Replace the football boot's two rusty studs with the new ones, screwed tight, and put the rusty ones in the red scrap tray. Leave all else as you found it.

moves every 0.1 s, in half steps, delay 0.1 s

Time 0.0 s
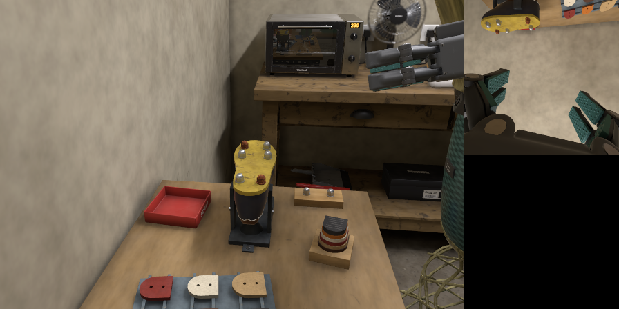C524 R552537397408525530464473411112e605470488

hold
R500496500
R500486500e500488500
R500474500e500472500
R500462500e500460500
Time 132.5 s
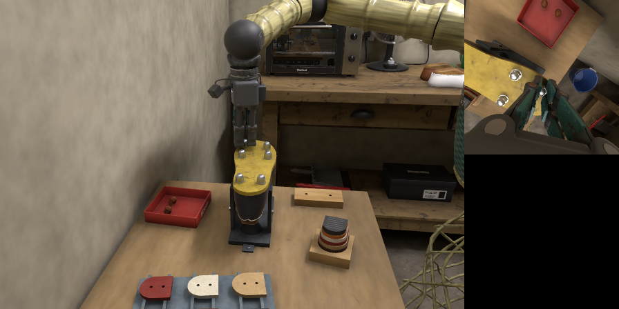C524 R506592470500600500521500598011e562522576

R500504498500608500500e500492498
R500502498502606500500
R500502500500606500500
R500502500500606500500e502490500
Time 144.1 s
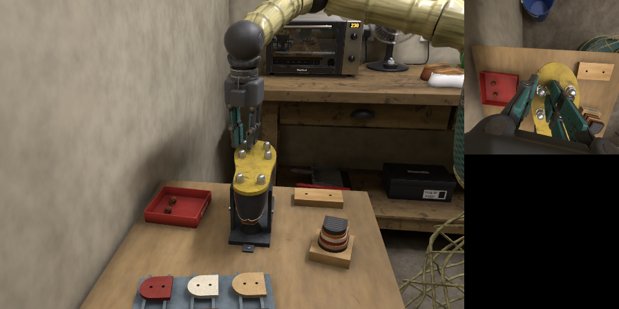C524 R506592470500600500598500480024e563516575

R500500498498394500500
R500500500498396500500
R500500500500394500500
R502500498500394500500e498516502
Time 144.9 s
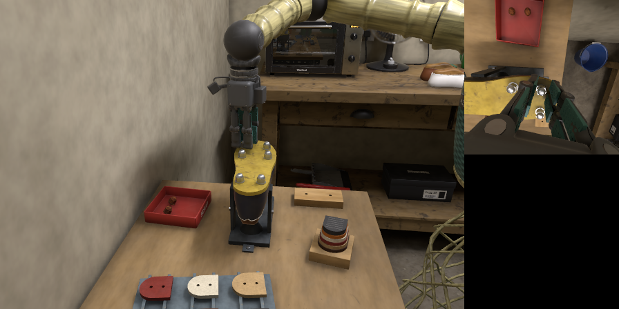C524 R506592470500600500510500600024e562523576

R500500500500394500500
R500498500500402500500
R500500500500420500500e500510502
R500500498500444500500
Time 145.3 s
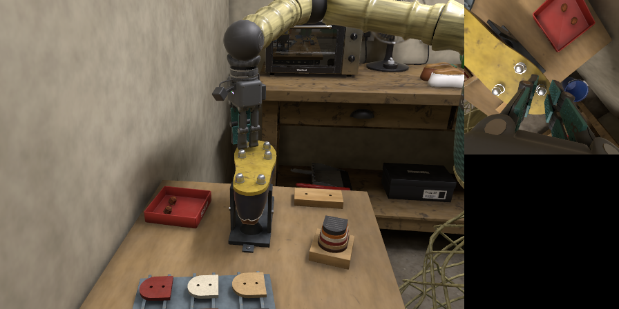C524 R506592470500600500451500587024e562524576

R500500500500472500500
hold
hold
R500500498
hold
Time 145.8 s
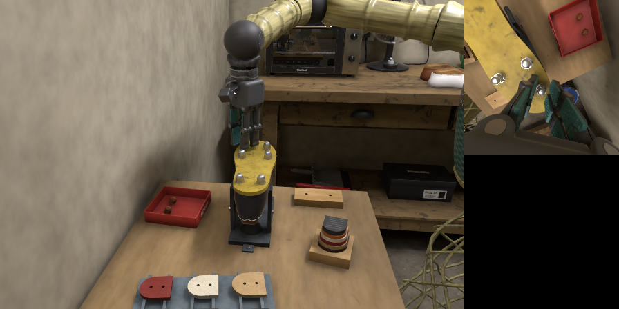C524 R506592470500600500441500581024e562525576

hold
hold
R500500498
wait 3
R500500500500500500476
hold
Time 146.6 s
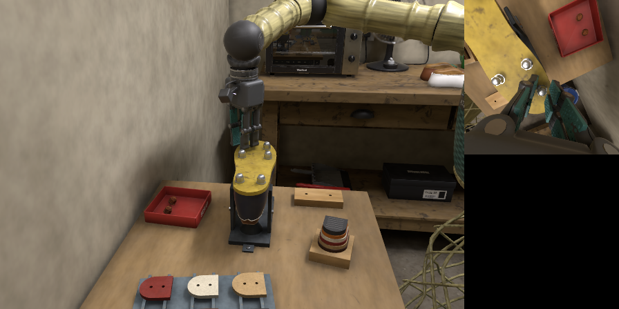C524 R506592470500600500441500581023e562525576

hold
R500498498
R500498498500512500500
R500498498500536500500
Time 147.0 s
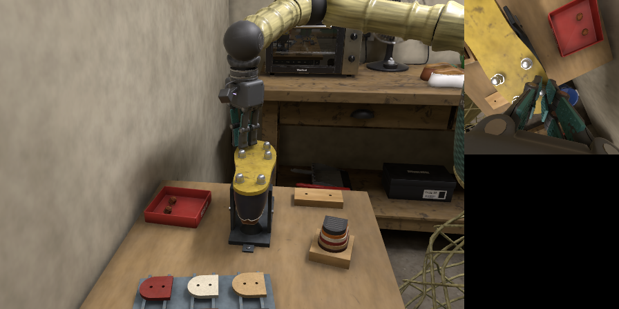C524 R506592470501600500447500585011e562525576

R500498498500564500500e500498500
R500498498500588500500
R500498498500600500500
R500498498500604500500e502488500
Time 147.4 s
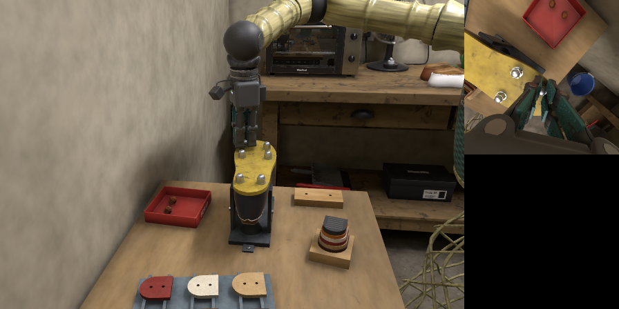C524 R506592470500600500510500600011e562523576

R500498498502604500500
R500498498502606500500e500490498
R500498498500606500500
R500498498500606500500
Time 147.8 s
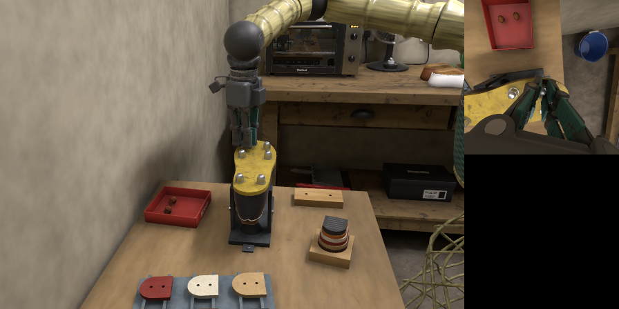C524 R506592470500600500571500571011e562521576

R500498498500604500500
R500498498500606500500e502490500
R500498498500606500500
R500498498500608500500
